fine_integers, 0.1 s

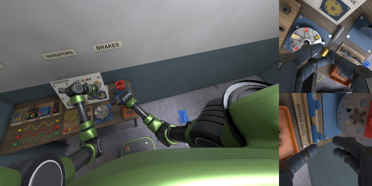R 517 -13 123, 65 0 -76, 76 5 65, 25, tips 0 -21 145, 12 20 146, -12 21 147. L 553 206 241, 14 0 -99, 47 -88 7, 0, tips 0 9 145, 12 -12 148, -12 -1 144. Base. Camera 98 -17 952, 48 -13 -87, -26 -97 0
51716,-1255,12254,17576,18534,6433,2480,0,-2143,14530,1151,2022,14639,-1152,2071,14654,55295,20634,24115,30028,7654,2100,0,0,940,14530,1152,-1203,14760,-1151,-107,14376,0,0,0

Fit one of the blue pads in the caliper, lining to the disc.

52416,-1249,12274,12188,21940,4573,2459,0,-2150,14526,1151,1975,14627,-1152,2122,14610,55285,20634,24126,30036,7656,2104,0,0,38,14155,1151,440,14005,-1152,70,14318,-3,0,3
